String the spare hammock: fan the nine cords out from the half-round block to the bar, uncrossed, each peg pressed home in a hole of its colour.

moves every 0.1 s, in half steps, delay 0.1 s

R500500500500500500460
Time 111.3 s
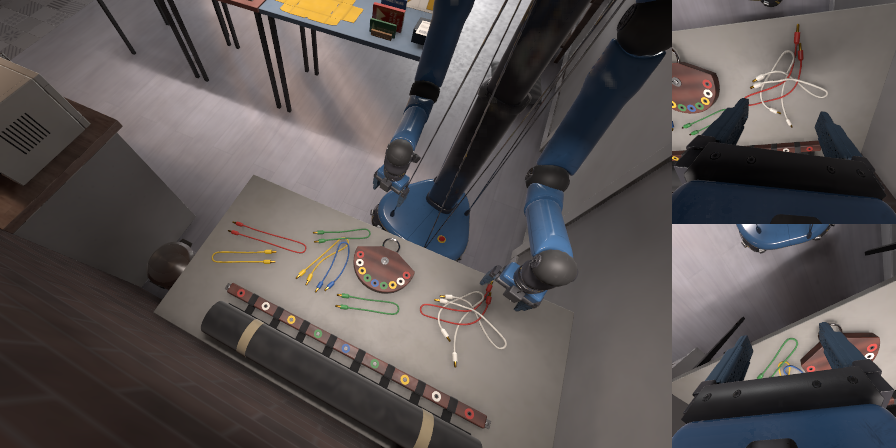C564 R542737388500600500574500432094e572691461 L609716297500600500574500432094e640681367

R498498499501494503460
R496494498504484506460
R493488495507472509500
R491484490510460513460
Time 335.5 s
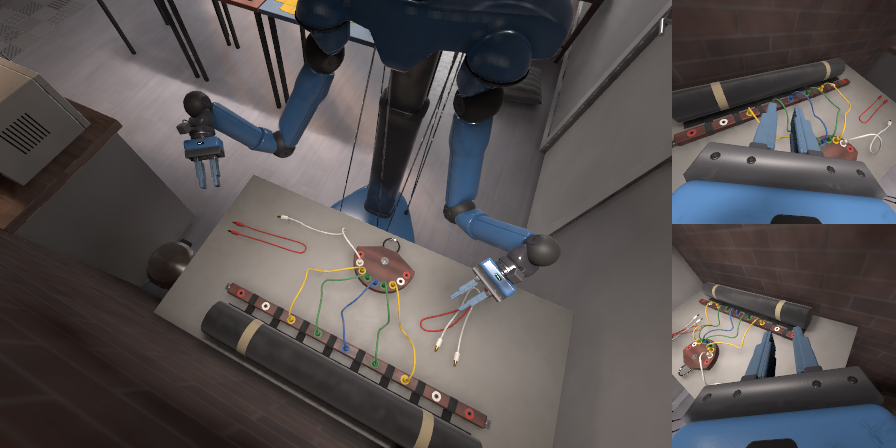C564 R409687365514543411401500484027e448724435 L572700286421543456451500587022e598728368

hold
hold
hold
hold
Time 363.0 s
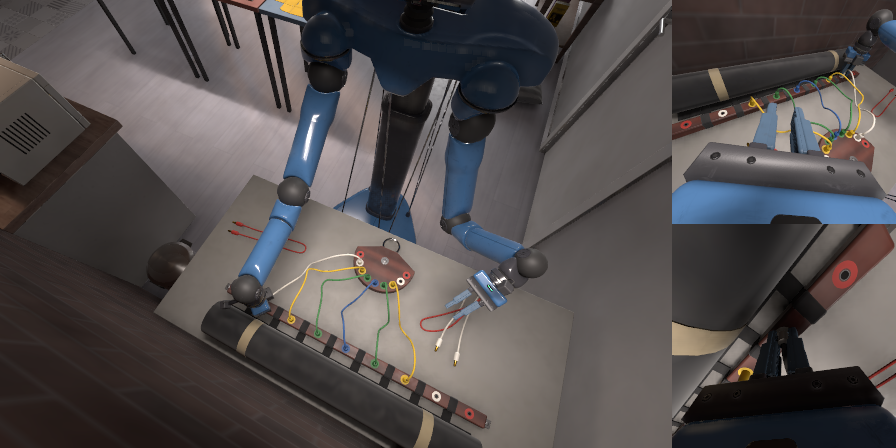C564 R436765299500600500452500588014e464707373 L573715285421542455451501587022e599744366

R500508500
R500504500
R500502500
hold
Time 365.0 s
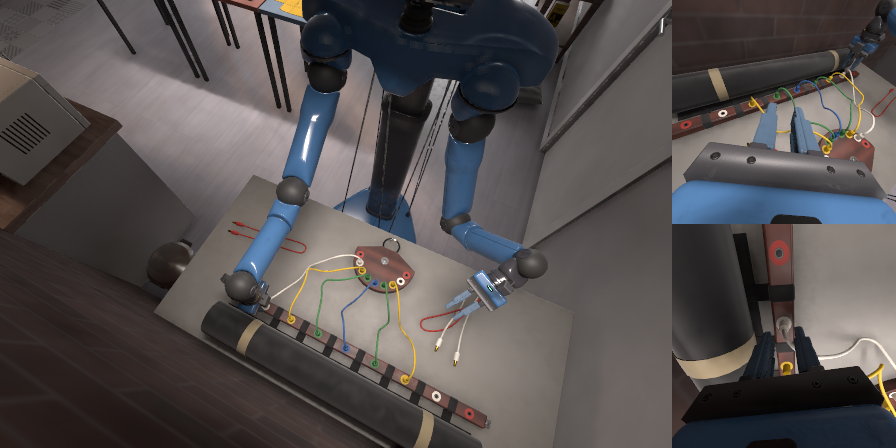C564 R436752298500600501533499594030e463705372 L572715284421543455451501587022e599744366

R502450501500500500500
R500474500
R500492500
hold
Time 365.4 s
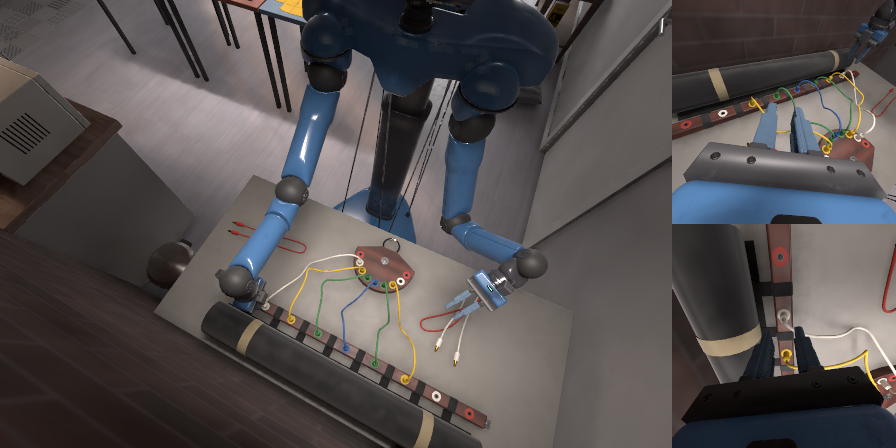C564 R436744298500600501533499594030e463703371 L573715284421543455451501587022e599744366

hold
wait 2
R489500504497510503497
R479502508494522504500
R468504514491534505500
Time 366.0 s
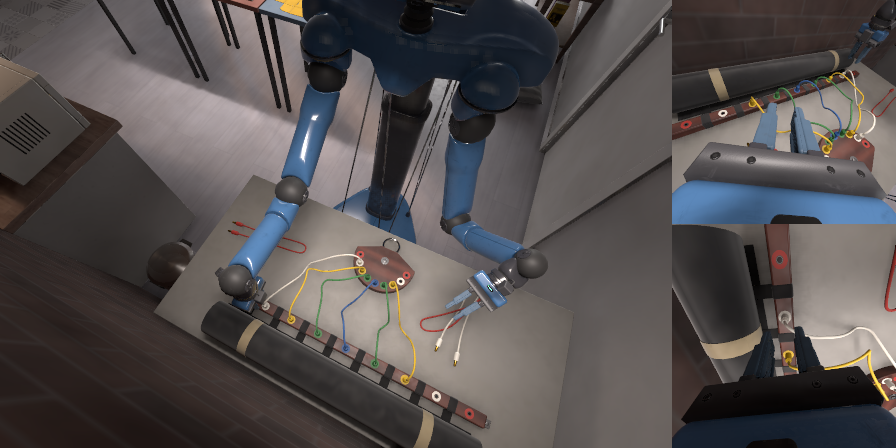C564 R435744299499600499538501592030e463703372 L573715284421543455451501587022e599744366

R459506519490546509500
R449506528488552508500
R441504536486556507500
R436504542486558507500
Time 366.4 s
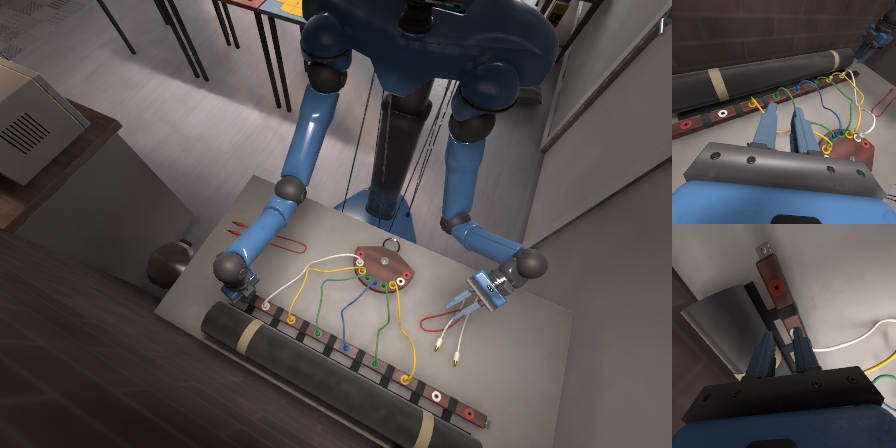C564 R425745304492599492568511573027e461710377 L572715284421543455451501587022e599744366

R434504548486558507500
R431504553484556506500
R429502559485556504500
R429502563488558503500
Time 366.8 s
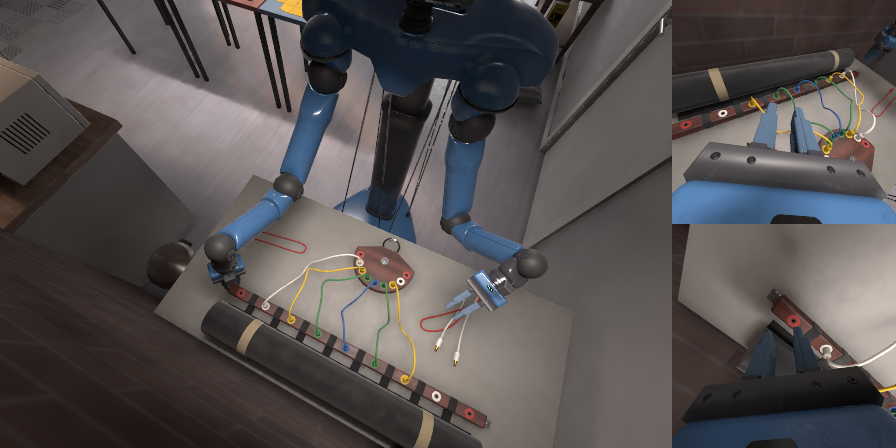C564 R410746315482597486591521535027e457719386 L572715284421543455451501587022e599744366

R430504566488558503500
R431504570488558503500
R431504575488558503500
R432504577488558503500
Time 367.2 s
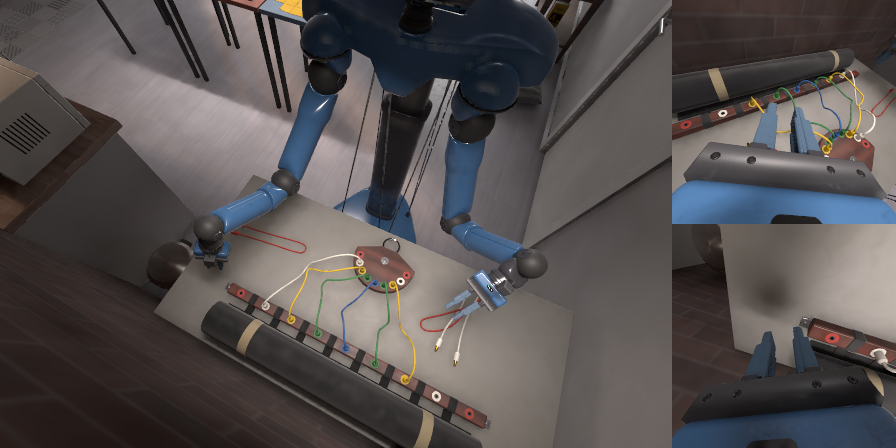C564 R394746330474596486596525490027e453725395 L572715284421543455451501587022e599744366

R433504580488558503500
R434504583488558503500
R435504585488558503500
R439504587488558502500
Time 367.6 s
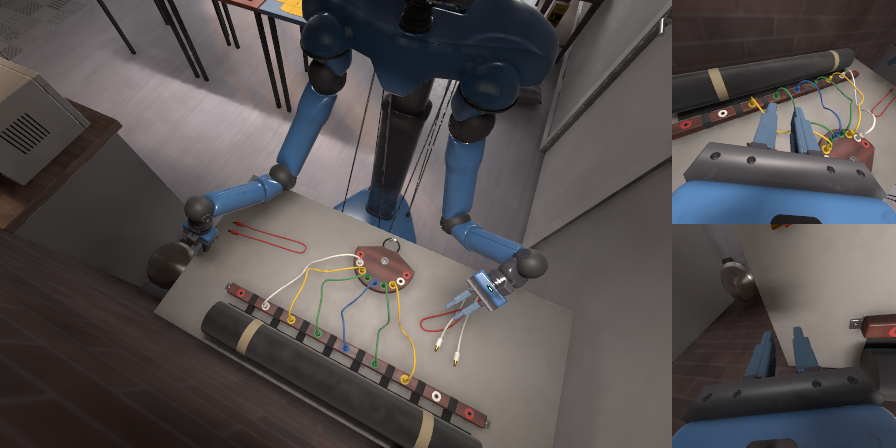C564 R379748348466594490581524447027e449729403 L572715284421543455451501587022e599744366

R442504588488558502500
R444506589488558503500
R446506590488558503500
R449504589488558503500
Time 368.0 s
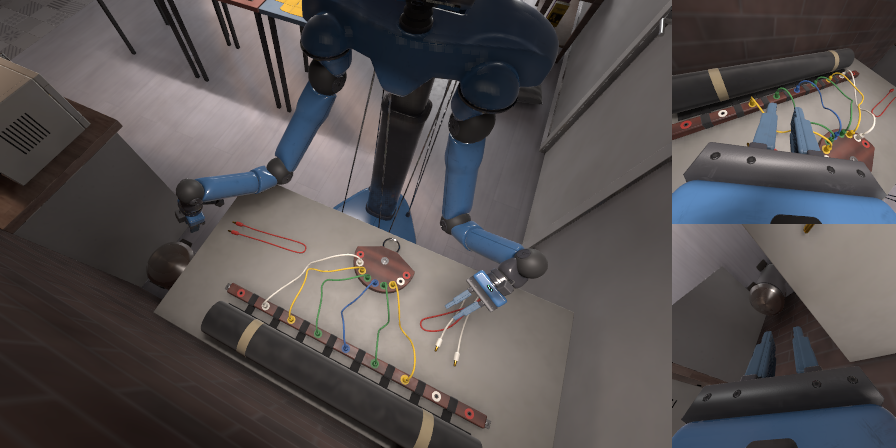C564 R367749368462592497549518415027e446731411 L572715284421543455451501587022e599744366

R451504588489558504500
R457506586489558504500
R462506584489558504500
R466504579489558506500
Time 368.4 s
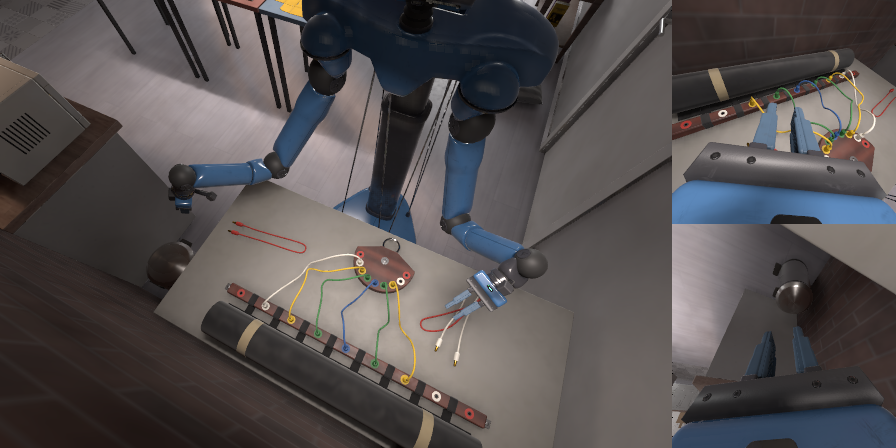C564 R356750387460592507506510401027e442732418 L572715284421543455451501587022e599744366

R469504572489556506500
R477504558489548506500
R484502543493536506500
R492500523497520503500
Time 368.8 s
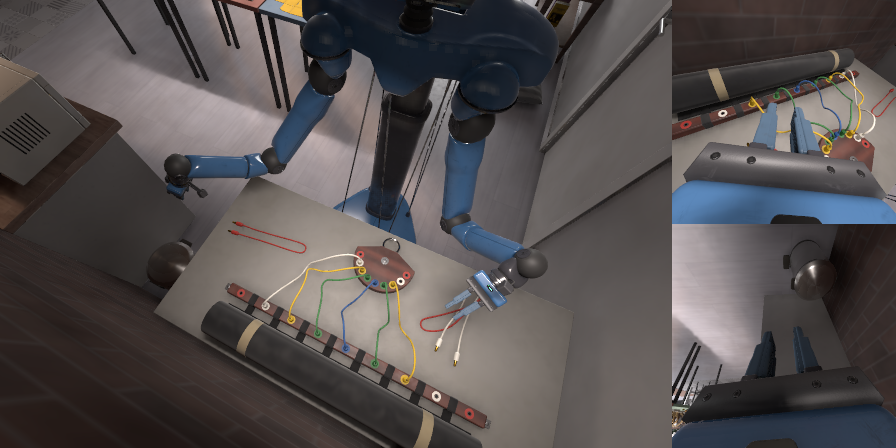C564 R350751401461591514467501405027e439732423 L572715284421543455451501587022e599744366

hold
hold
hold
hold
B500503500
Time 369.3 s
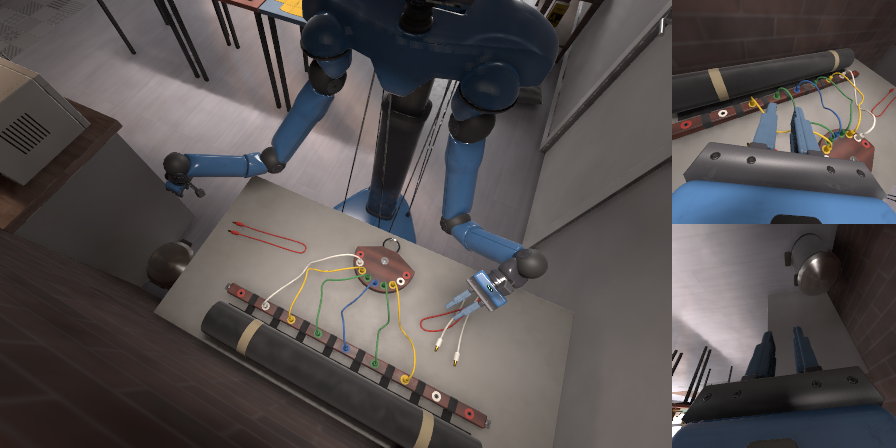C564 R350751403461591516462500407027e439732424 L572715284421543455451501587022e599744366

B500511500
B500523500
B500535500
B500545500
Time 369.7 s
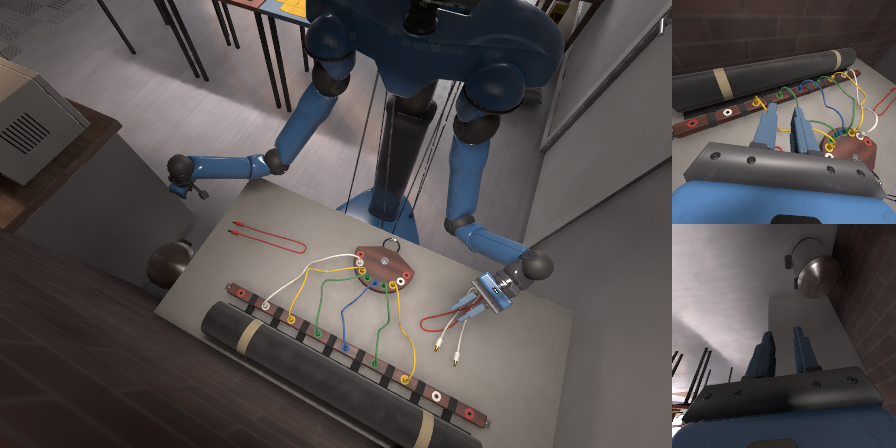C564 R354752401461591515462500407027e443732422 L577715282422543455451501587022e604744364

R508492497 B500551500
B500555500
B500557500
B500555500
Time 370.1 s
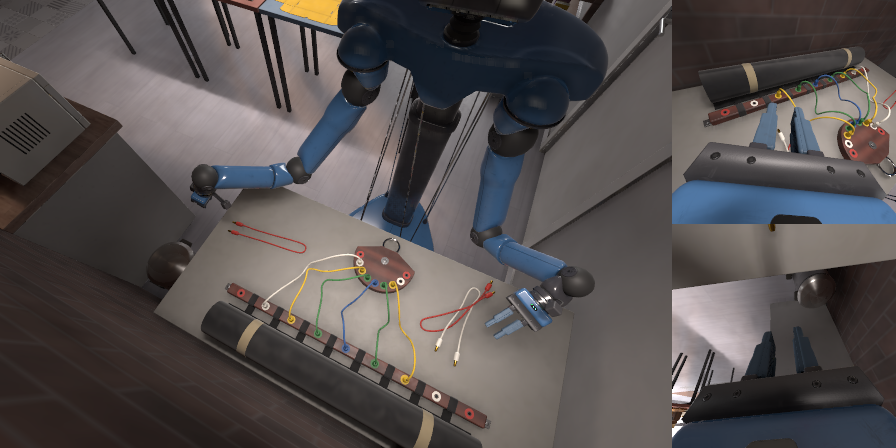C564 R377751390461591516462500407027e463732412 L600715271421543455451501587022e623744355

B500551500
B500545500
B500537500
B500526500
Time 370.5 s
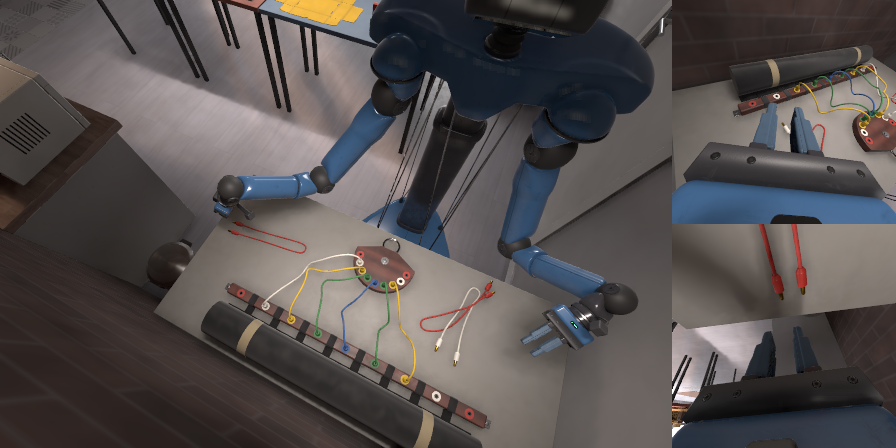C564 R397751380461591516462500407027e483732402 L620715261421542456451500587022e644744344

B500515500
hold
hold
hold
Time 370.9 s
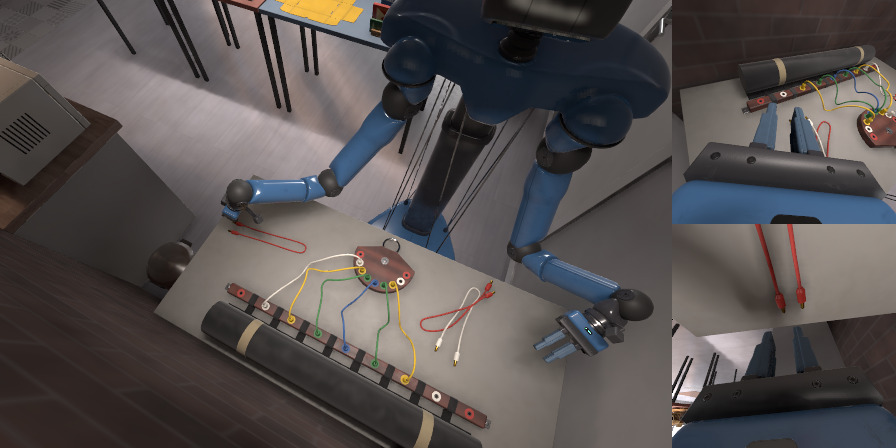C564 R402751378461591516462500407027e491732398 L625715259421542456451500587022e651744341

hold
hold
hold
hold
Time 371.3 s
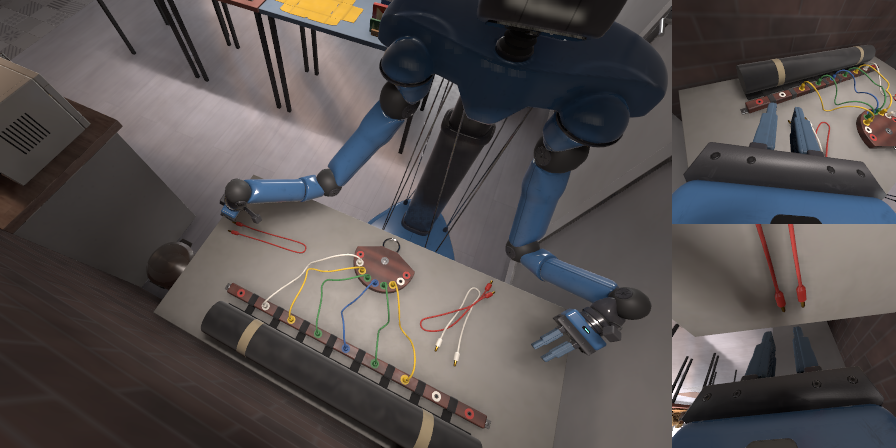C564 R401751378461591516462500407027e490732399 L624715259421543455451501587022e651744341

hold
hold
hold
R503528499
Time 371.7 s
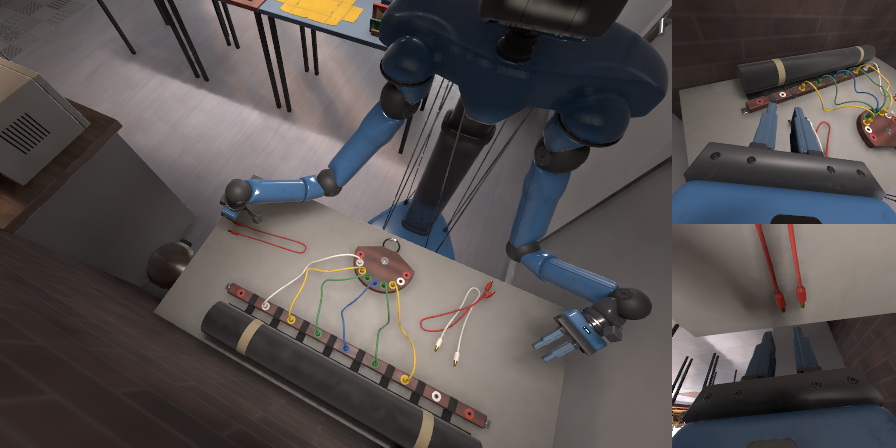C564 R401751378461591516462500407027e490732399 L624715259421543455451501587022e651744341

R503554497
R503556499
R500542500
R502526501
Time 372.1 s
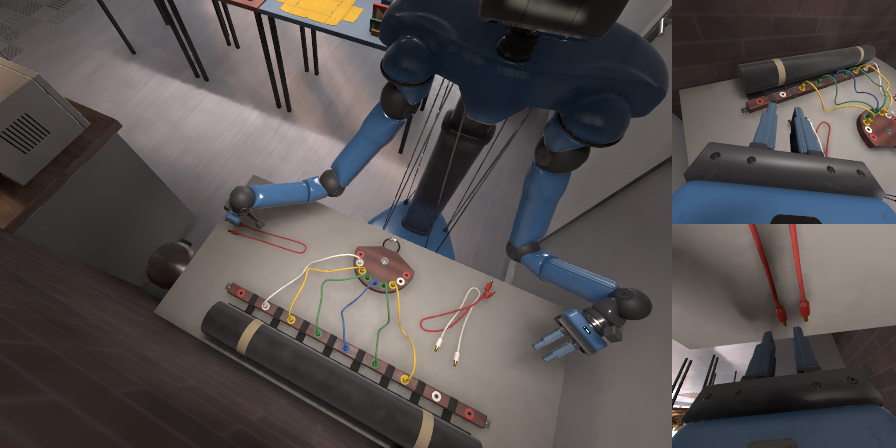C564 R401761378461591516462500407027e493734400 L624715259421543455451501587022e651744341

R502510501
hold
R500500500
hold
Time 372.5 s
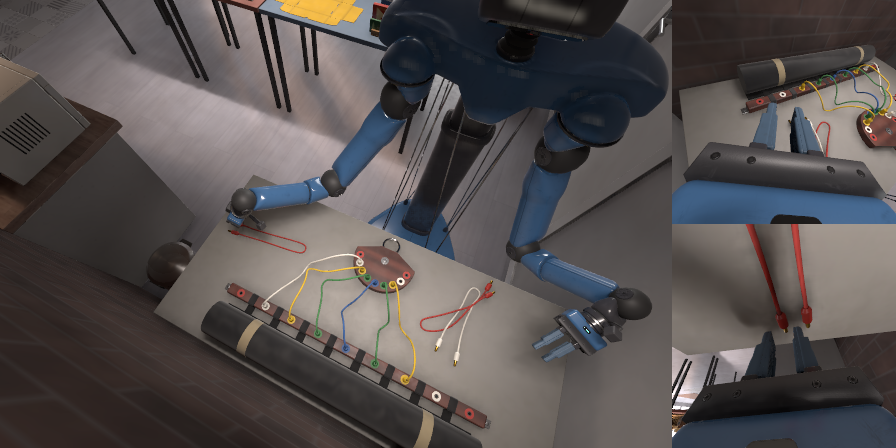C564 R402764378461591516462500407027e494735400 L624715259421543455451501587022e651744341

hold
hold
R503516499502492501500
R504534500502486501500
R504536500500490500500
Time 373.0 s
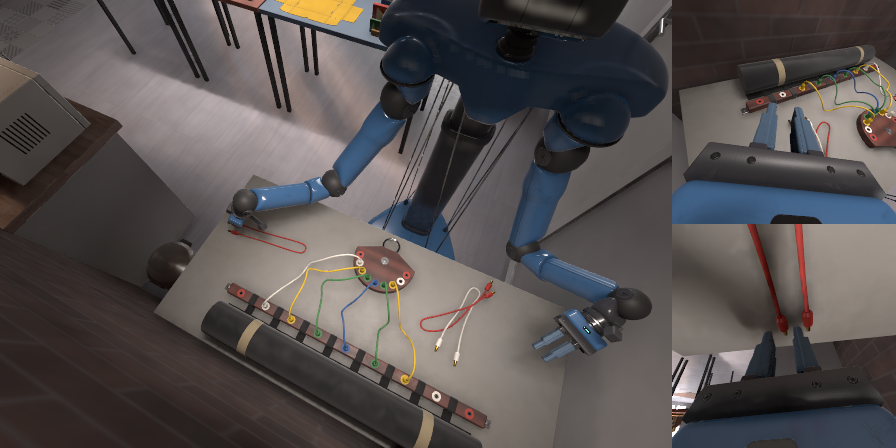C564 R402766378460590515466500406027e495735400 L624715259421543455451501587022e651744341

R502530501
R500520500
R500512500
hold
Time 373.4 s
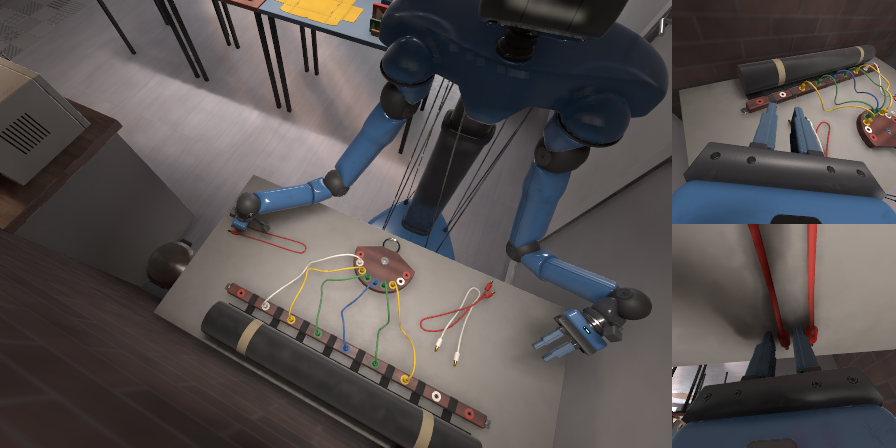C564 R402772378460591514469500405027e497737402 L624715259421543455451501587022e651744341

hold
hold
R500500500500500500473
hold
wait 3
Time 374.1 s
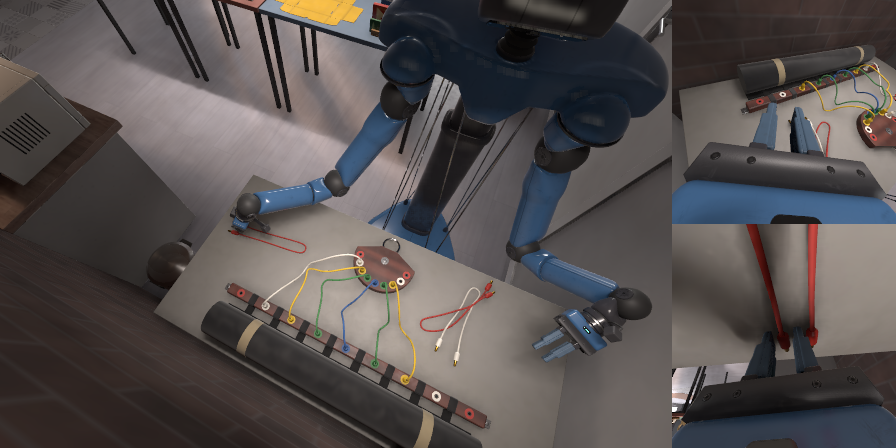C564 R402773378460591514469500405027e497737402 L624715259421543455451501587022e651744341

hold
hold
hold
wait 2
R499474502501498503500
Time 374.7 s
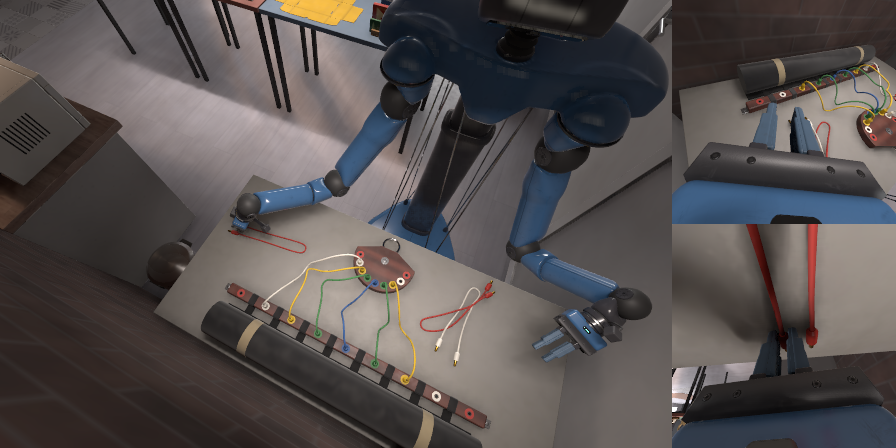C564 R402773378460591514469500405014e497737402 L624715259421543455451501587022e651744341

R497446501504494506500
R496420500508486512500
R494398499514478519500
R492382499517474522500
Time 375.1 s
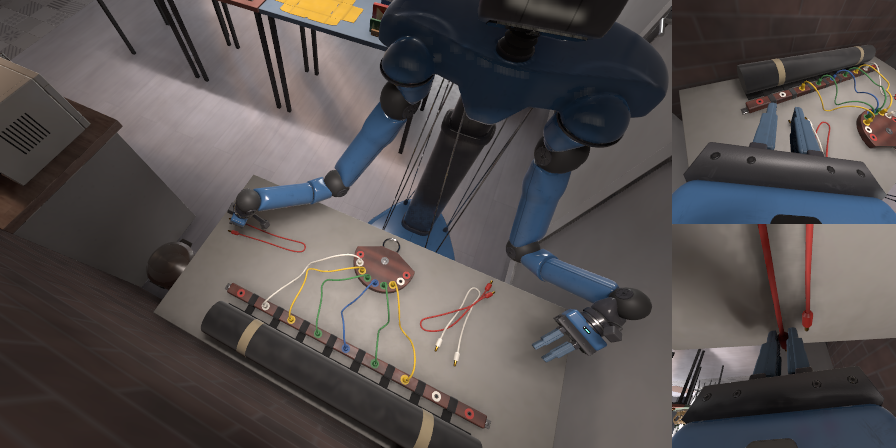C564 R402762378454588514474502403014e497737401 L624715259421543455451501587022e651744341

R490376498517472522500
R490372498515472520500
R490372498515474520500
R490372498515476522500
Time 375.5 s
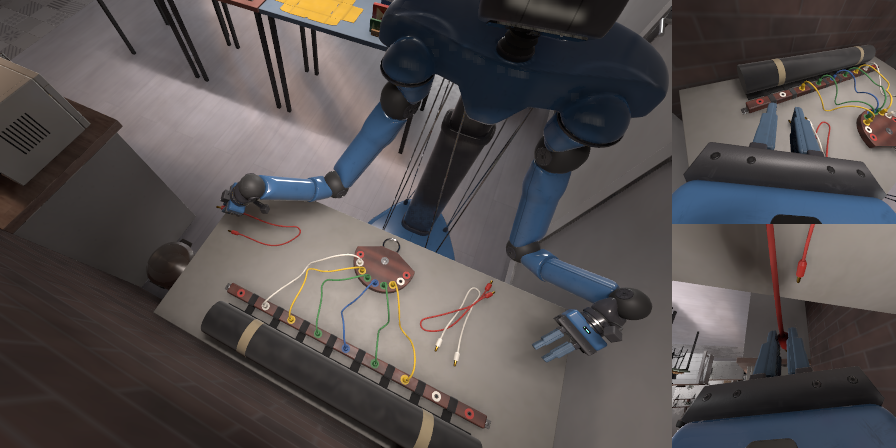C564 R400735377438577512494511401014e495735399 L624715259421543455451501587022e651744341

R491374496515476520500
R491372496515476520500
R493372497514476519500
R493372497514476519500
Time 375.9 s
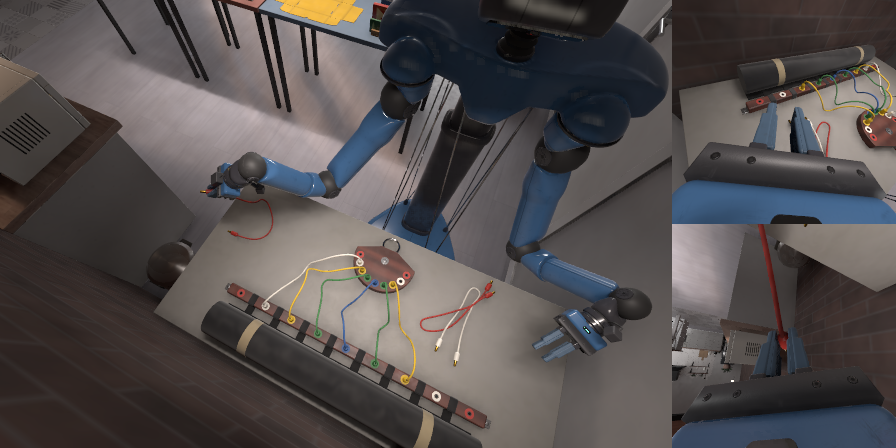C564 R398707376425566508510523403014e488729395 L624715259421543455451501587022e651744341

R493372497515476520500
R493372495515476522500
R494372493513474521500
R496372494514474519500
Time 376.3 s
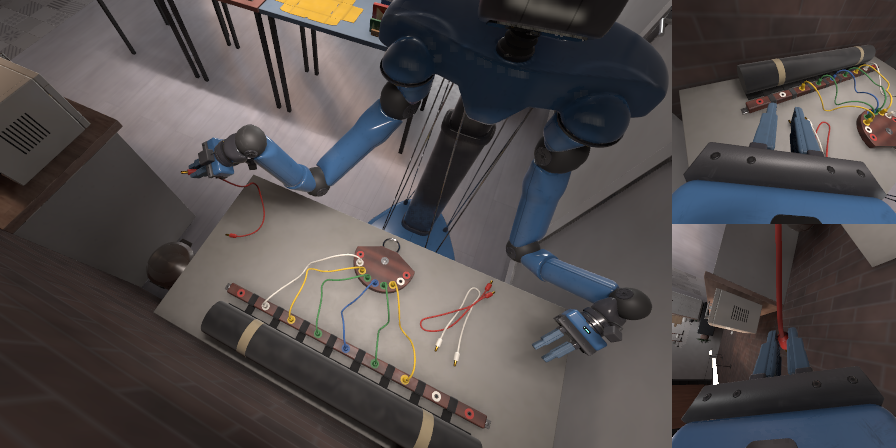C564 R396678376415553499523536410014e479718392 L624715259421543455451501587022e651744341

R495372496515474520500
R495370496515474522500
R498370495517472522500
R501372492518470523500
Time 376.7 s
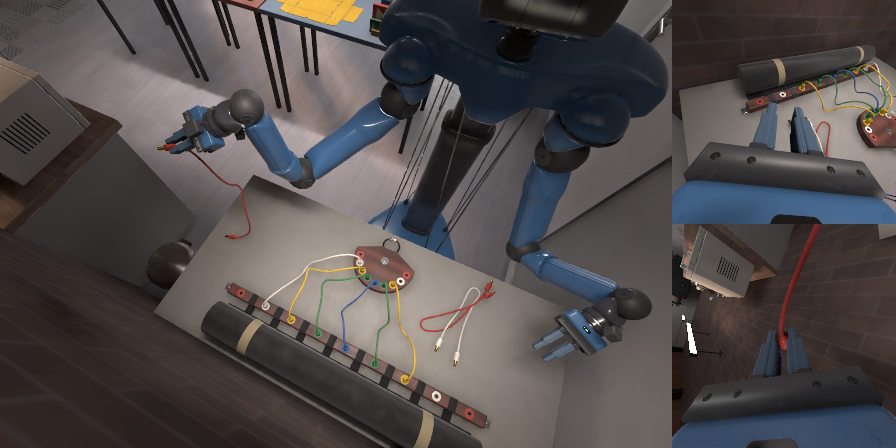C564 R395650374410540487534550420014e468703390 L624715259421543455451501587022e651744341

R506376492518470523500
R509394493514476519500
R515422491509484515500
R522474483508492508500
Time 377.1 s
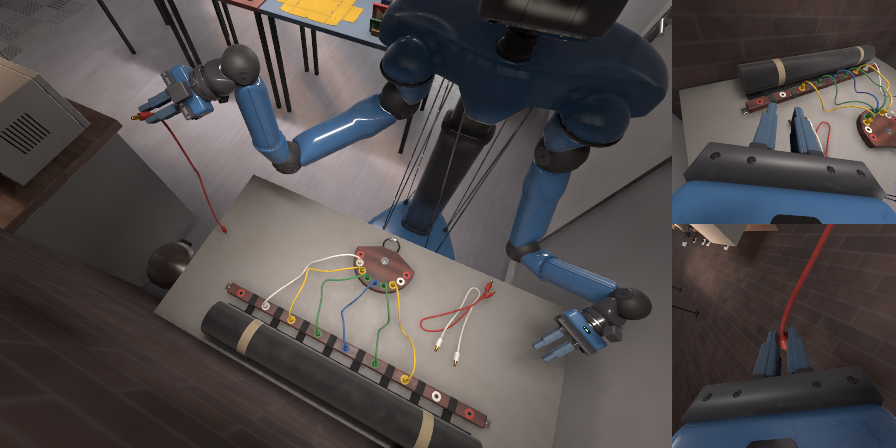C564 R396623372408529472540566436014e460686392 L624715259421543455451501587022e651744341

R527522472508498501500
R526556455510500498500
R525574441515500496500
R533586434521500496500
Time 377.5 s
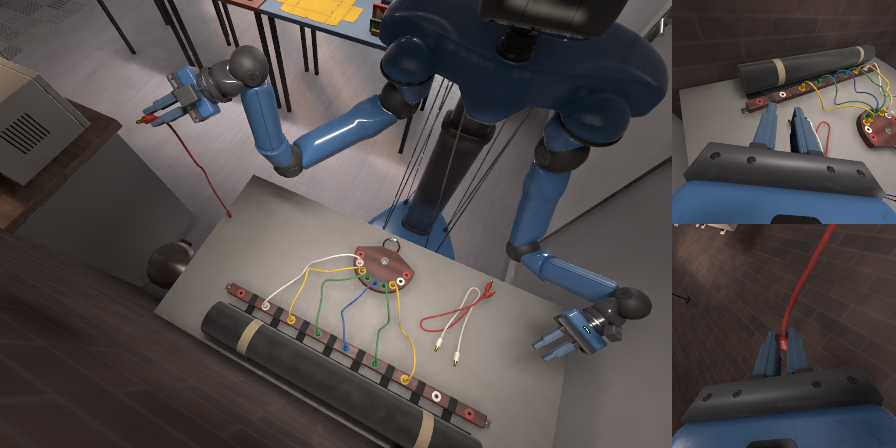C564 R402625366409528471540571442014e463688387 L624715259421543455451501587022e651744341

R542592433523500497500
R551592437523500497500
R559590443526500496500
R565590450528498497500
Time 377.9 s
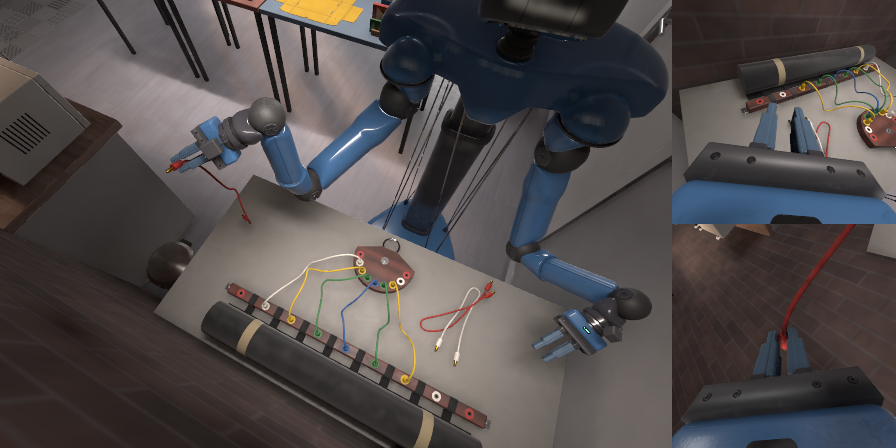C564 R410645352409535476542579455014e477703375 L624715259421543455451501587022e651744341

R572590455527498498500
R578588462529498499500
R583584468533498499500
R587580479534496502500
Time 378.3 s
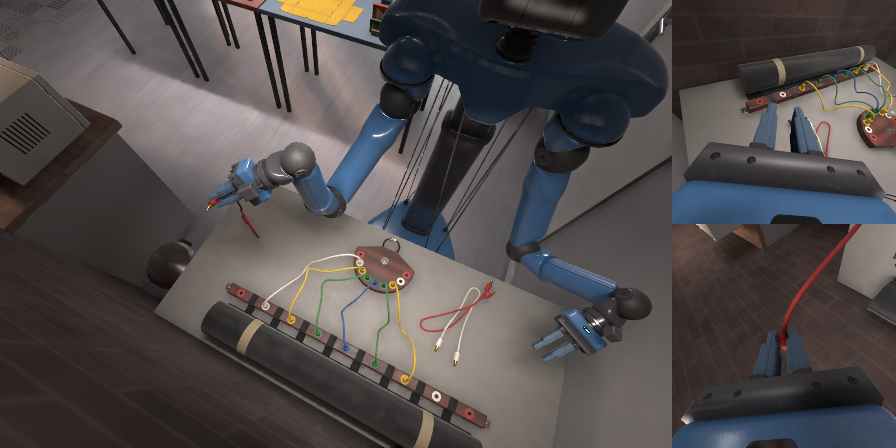C564 R426665341410540482544586473014e495718369 L624715259421543455451501587022e651744341

R592578488536496502500
R597572498537496505500
R599568508539494506500
R602562522542494509500
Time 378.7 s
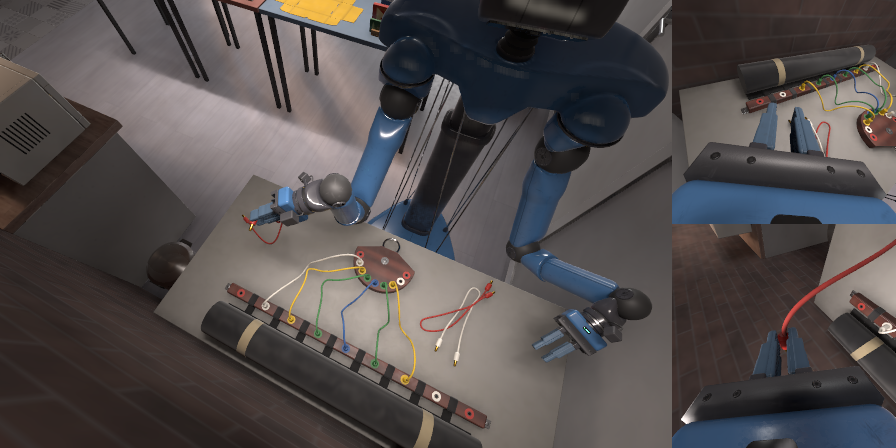C564 R447682338410542491542591499014e515731371 L624715259421543455451501587022e651744341

R601552535543494512500
R598544551546494515500
R594540560547494518500
R590544550539494517500
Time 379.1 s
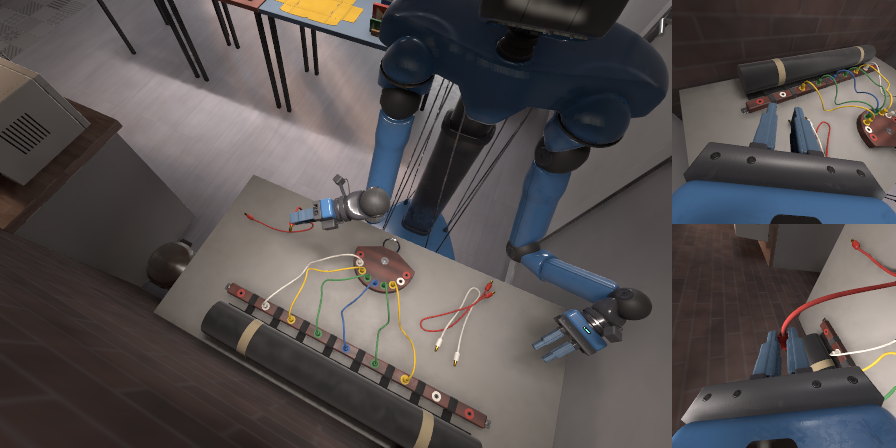C564 R469695346406535499532589531014e534743385 L624715259421543455451501587022e651744341

R585550530529492514500
R571554507528478512500
R558554488532462512500
R547552481534454512500
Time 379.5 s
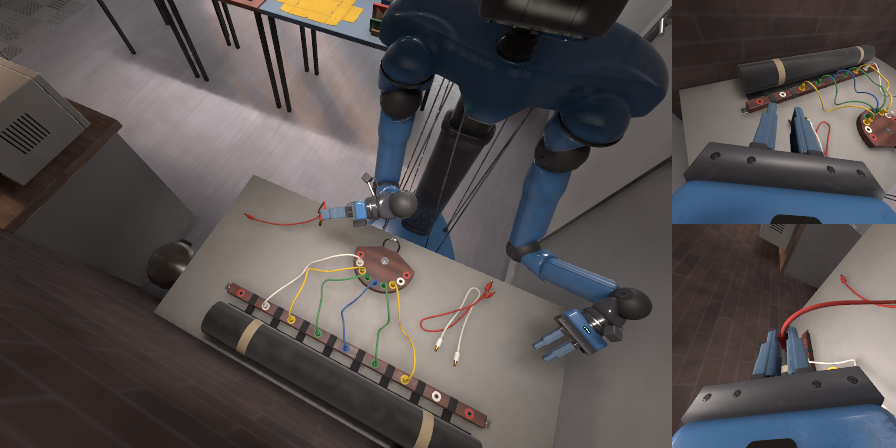C564 R488705353403523497517581556014e543751408 L624715259421543455451501587022e651744341

R542552483534452512500
R539554486534452512500
R538554488534452512500
R538556488534452512500
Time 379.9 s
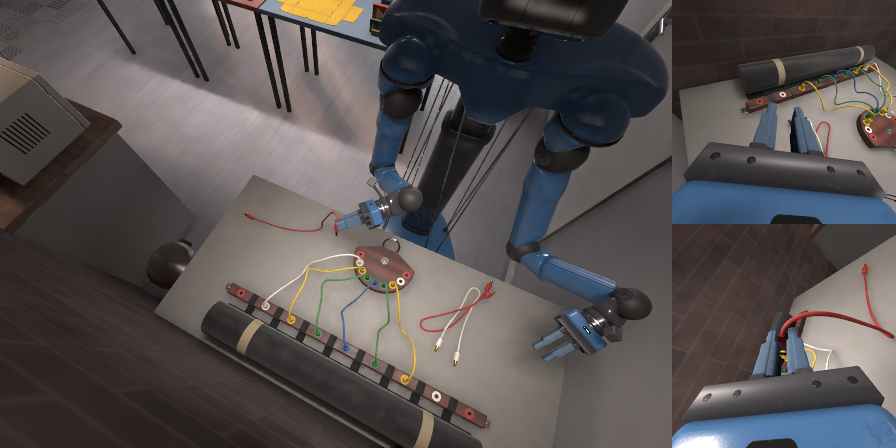C564 R498717349407518468486563576014e540751433 L624715259421543455451501587022e651744341

R538558488534452512500
R537558490534452512500
R537558490534452512500
R534560491533452514500
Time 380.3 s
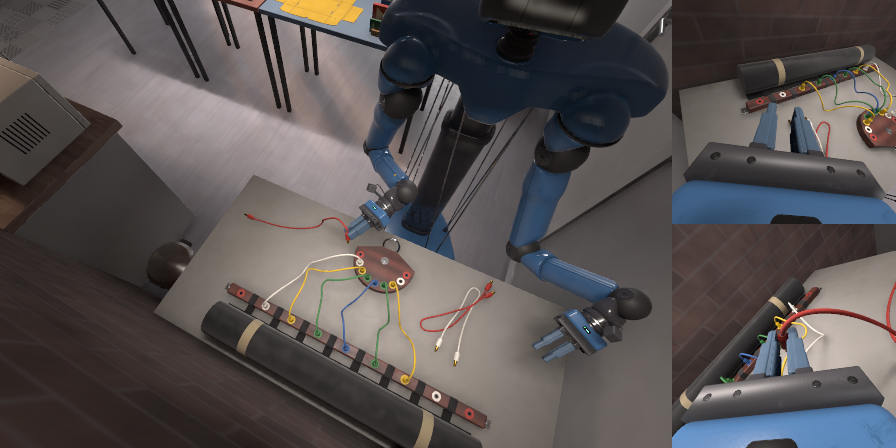C564 R506729346422522441452539578014e535746453 L624715259421543455451501587022e651744341

R534562493535452515500
R533564495536452513500
R530566496534454512500
R523560497528462510500
